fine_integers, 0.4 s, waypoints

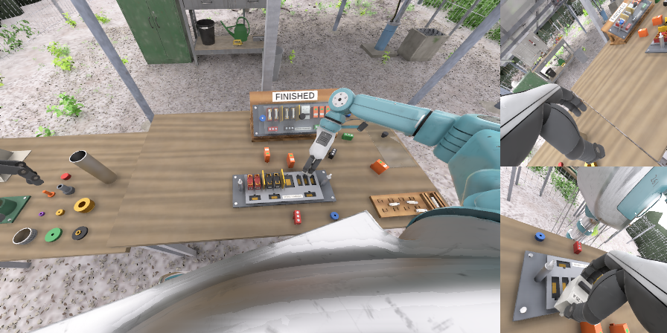R 363 -342 82, 1 0 -100, -59 81 0, 47, tips 17 14 125, 22 76 126, 5 76 125. L 388 400 263, 0 0 -100, -87 50 -1, 66, tips 15 -6 124, 21 -88 125, 4 -87 125. Base. Head -18 57. Camera 110 -22 588, 52 -17 -84, -31 -95 0
36269,-34248,8150,-9661,29830,22,4690,1672,1388,12465,2214,7566,12558,453,7590,12546,38835,40032,26315,-15703,27179,-79,6629,1508,-609,12416,2129,-8751,12500,424,-8726,12500,0,0,0,-3126,9933

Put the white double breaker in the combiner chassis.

35377,-26603,7350,-18591,25267,-32,3322,1668,3452,12164,1998,6175,12361,437,6699,12359,38882,40067,26374,-15702,27181,-97,6644,1494,-623,12417,2133,-8756,12497,427,-8731,12499,-6,-29,-1,-3120,9933
